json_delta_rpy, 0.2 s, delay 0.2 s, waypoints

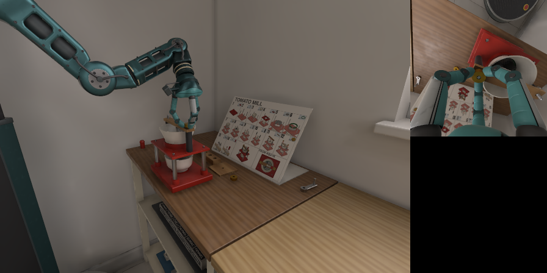R 448 288 233, 0 1 -100, -64 77 0, 20, tips 0 -17 151, 16 9 151, -16 9 152. Base. Camera 662 -374 420, -22 92 -32, 97 23 -1

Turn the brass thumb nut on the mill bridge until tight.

{"arm": {"position": {"x": 0.0, "y": 0.7, "z": 1.7}, "rotation": {"roll": -0.1, "pitch": 0.0, "yaw": 0.3}, "grip": 0.04, "thumb": {"thumb_x": 0.0, "thumb_y": 2.5, "thumb_z": -1.5}, "index": {"index_x": -4.0, "index_y": -2.5, "index_z": -2.5}, "middle": {"middle_x": 4.5, "middle_y": -3.0, "middle_z": -2.5}}}
